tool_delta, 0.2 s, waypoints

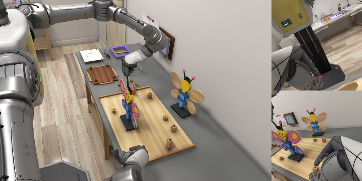R 0 723 538, -43 64 63, 83 0 56, 9, tips 16 33 134, 17 68 135, 7 47 80, -11 44 71. L -20 579 900, -18 97 14, 89 10 43, 0, tips 17 -39 134, 18 -57 136, 7 -48 68, -12 -46 60. Base. Camera 901, 3 60 80, 100 -4 0

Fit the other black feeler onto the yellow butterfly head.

R500500500500500500501t500500500i500500500m500500500r500500500 L497499503t504485495i502514495m500500500r500500500 B500500500
